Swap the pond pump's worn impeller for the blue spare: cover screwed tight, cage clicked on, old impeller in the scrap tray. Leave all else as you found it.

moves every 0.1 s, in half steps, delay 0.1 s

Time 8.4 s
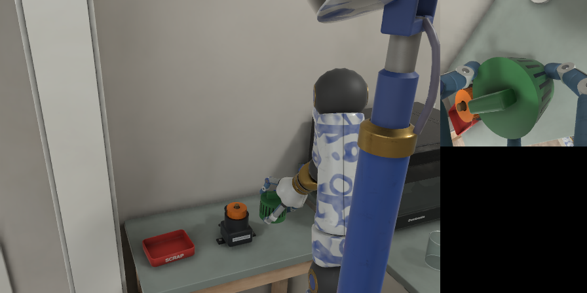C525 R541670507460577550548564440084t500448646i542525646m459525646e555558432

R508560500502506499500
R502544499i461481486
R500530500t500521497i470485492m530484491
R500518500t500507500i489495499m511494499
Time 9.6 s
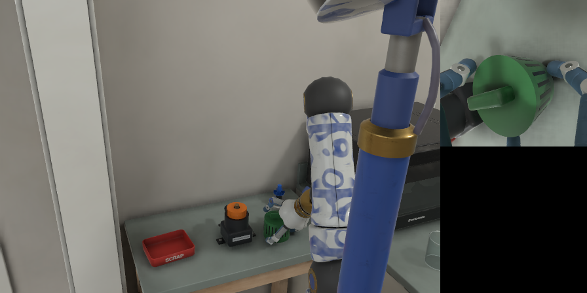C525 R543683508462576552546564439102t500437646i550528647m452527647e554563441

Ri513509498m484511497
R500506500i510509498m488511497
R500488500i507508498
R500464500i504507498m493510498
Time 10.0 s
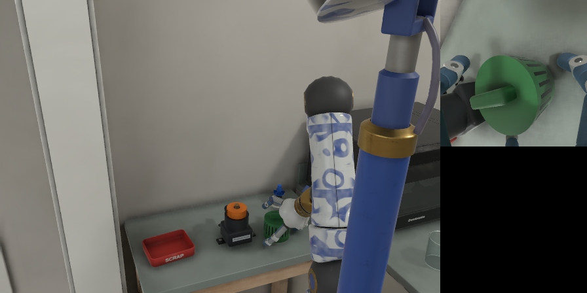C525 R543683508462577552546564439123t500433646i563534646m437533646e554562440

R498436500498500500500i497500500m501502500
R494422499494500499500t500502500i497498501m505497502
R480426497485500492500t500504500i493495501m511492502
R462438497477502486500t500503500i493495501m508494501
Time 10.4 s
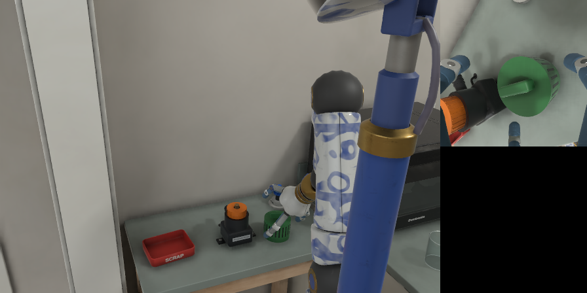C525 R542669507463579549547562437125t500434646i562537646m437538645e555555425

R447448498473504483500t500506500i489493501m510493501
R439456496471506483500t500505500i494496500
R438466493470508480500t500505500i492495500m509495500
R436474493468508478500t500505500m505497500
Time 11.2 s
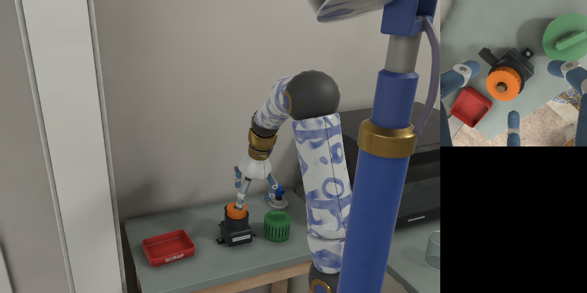C525 R518655503491599513552515416088t500448646i545526646m456526647e536557425

R466532498480504487500t500504500i495497500m504497500
R486538499489502493500t500504500i496498500m504498500
R498536500495500497500t500505500i496498500m504498500
R500532500i496498500m504498500
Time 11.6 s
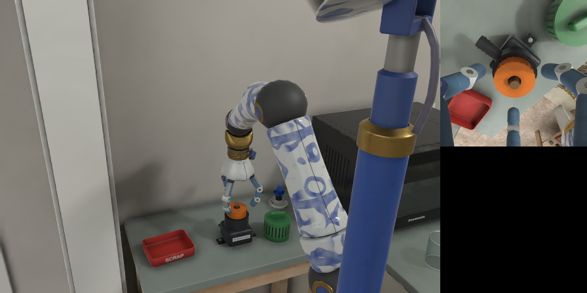C525 R513661502500600500551500414074t500454646i539523646m461522647e528563431

R500522500t500505500i496497500m504497500
Rt500505500i496498500m504497500
Rt500505500i496498500m504497500
Rt500505500i496498500m505498500
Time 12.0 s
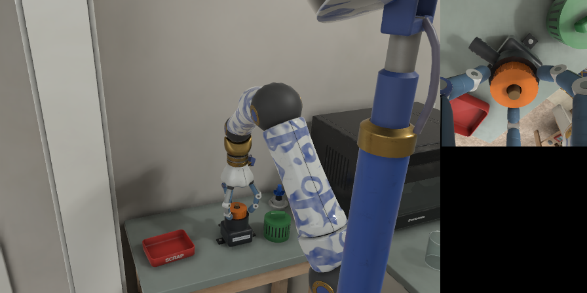C525 R513665502500600500551500414063t500461646i535520646m466519647e528564432

Rt500505500i496498500m505498500
Rt500505500i496497500m505498500
Rt500501500i499499500m504497500
Rt500502499i497498499m503498499
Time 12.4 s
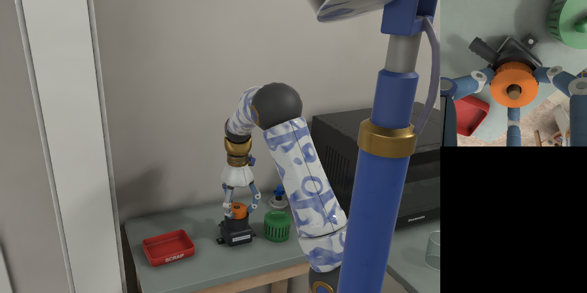C525 R513664502500600500551500414054t500465647i532518647m471517647e528564432

Rt500515495i481489493m518489492
R500504500500484500500t500527489i467481483m532482482
R500502500500460500500t500532485i462478477m538478476
R500502500500434500500m538480476
R499504498500410500500t500530486i468477480m540483476
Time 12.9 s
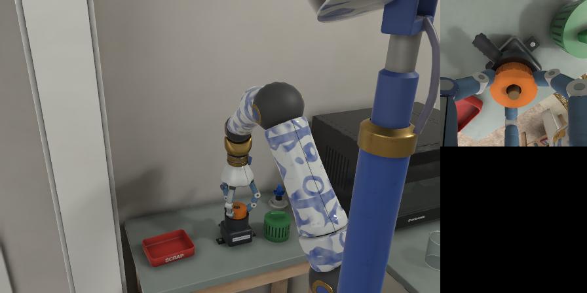C525 R513664503501600500572500431047t500469645i524518644m469512646e529563433

R499504498500396500500i471476482m542485476
R500504498498392501500
R500504498498392501500
R500504500498392501500i467478480
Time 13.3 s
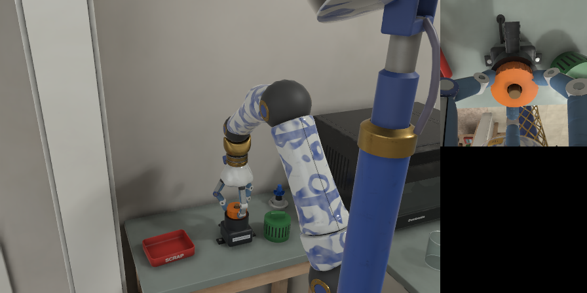C525 R513664502501600501600499501047t500469645i527516645m472515646e533562433

R500504500496392501500
R500504502496392501500
R500504502496394501500
R500504502496394499500
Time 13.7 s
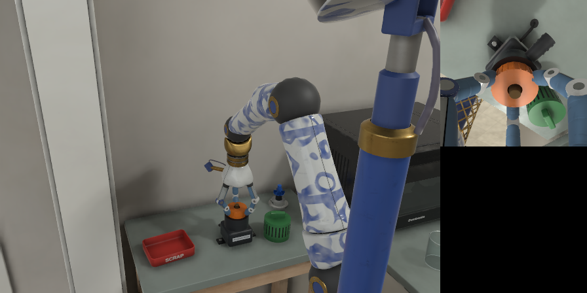C525 R513664502500600502570499572047t500469645i527517645m472515646e538561435

R500506502496394499500
R500506502496394499500
R498506501497392497500
R498506501497392495500
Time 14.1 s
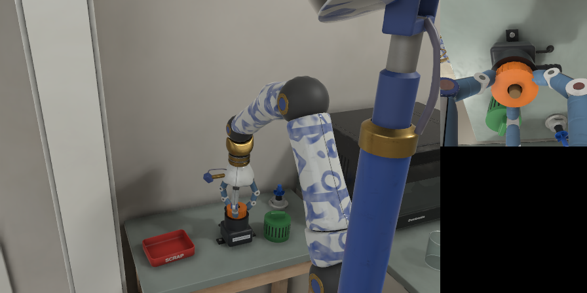C525 R513664502499600502498498600047t500469645i527517645m472515646e542561436

R498506501497394495500
R498506501497394495500
R498506500499392496500
R496506499499392496500t500528487i468477480m540483475
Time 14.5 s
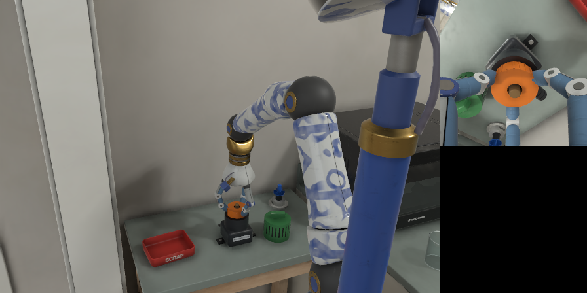C525 R513664503498600500428499569047t500469645i527517645m472515646e545562438

R496506499501394496500e520506513
R496506499501394496500
R497506497503394497500
R497506497503392497500
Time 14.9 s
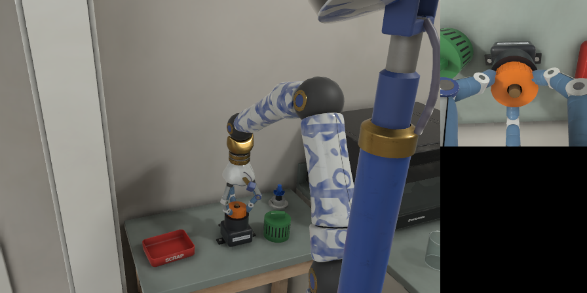C525 R513663503498600499400498498047t500469645i527516645m472515646e550563441

R497506497503392497500
R497506497505392497500
R499506496504394499500
R499506496504394499500
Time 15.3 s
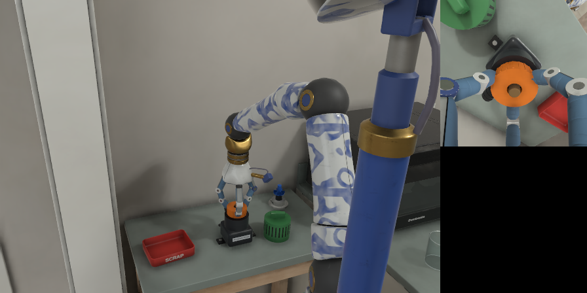C525 R513663503500600498431499428047t500469645i527516645m472515646e554564443

R499506496504394501500
R499506496503394503500t500527488i470480483m536482478
R501506496503408503500t500513496i485491495m518493493
R501506496503428503500t500500499i499500500m500501500
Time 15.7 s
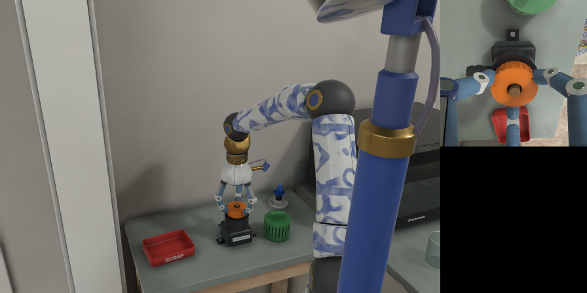C525 R513663503501600499498499400047t500468646i527516645m472515646e558566445

R500506498501456502500t500499500i501501500m499501500
R500508498501482502500t500499500i502501500m499501500
Rt500499500i503502501m499501500
Rt500497500i505503501m498502500
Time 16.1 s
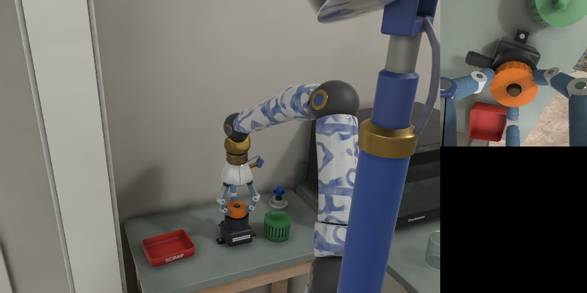C525 R513663502501600500518500402051t500465646i527516644m469516647e559566445

Rt500494500i509505502m494505500
R502506500500526502500t500493501i510506503m495504500
R500504500500568502500t500496501i507504502m497503500
R500502500500596500500i501501501
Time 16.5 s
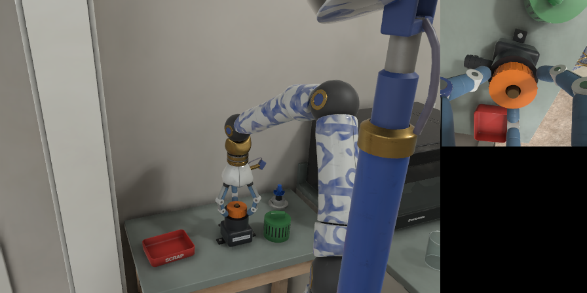C525 R513664502500600500495500400067t500458646i537521647m465520647e558565445

R500500500500604500500
R500502500500606500500t500501500
R500502500500606500500
R500502500500604500500
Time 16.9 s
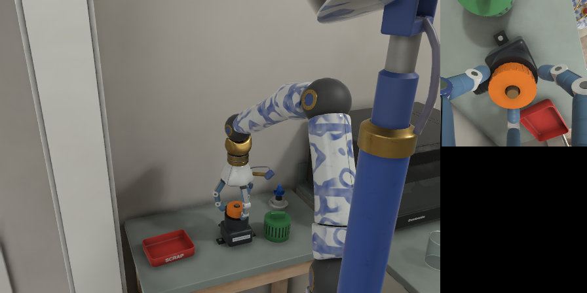C525 R513664502500600500426500433067t500459647i536521647m465520647e553564442

R500502500500604500500
R500502500500606500500
R500502500500606500500
R500502500500604500500
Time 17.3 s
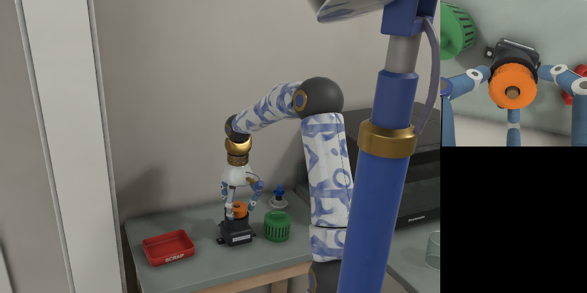C525 R513664502500600500400500505067t500459647i536521647m465520647e548563440

R500502500500604500500e489498495
R500502500500604500500
R502504500500604500500
R500502500500606500500
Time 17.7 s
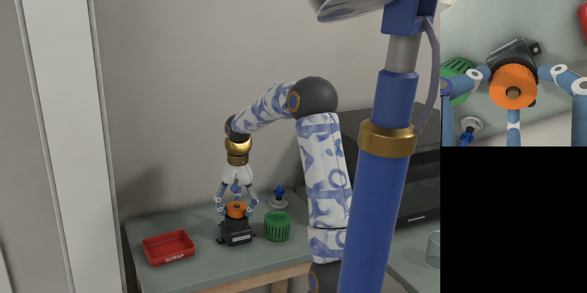C525 R513664502500600500432500574067t500459647i536521647m465520647e545562439

R500502500500606500500
R500502500500604500500
R500502500500604500500i499499500
R500502500502594500500t500505500i495497500m504497500
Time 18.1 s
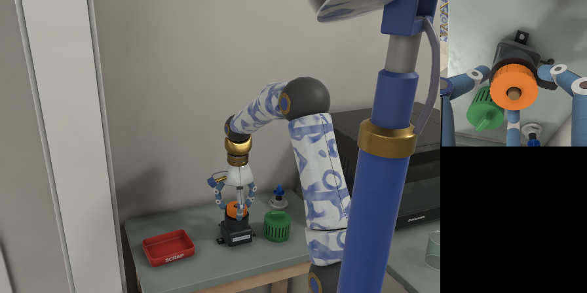C525 R513664502500600499504501600066t500459647i536521647m465520647e541562437

R500502500502576500500
R500502500500554500500t500505500i495497499m504498500
R500502500500534500500t500505500i495497499m505498500
R500502500500510500500t500505500i495497500m505498500
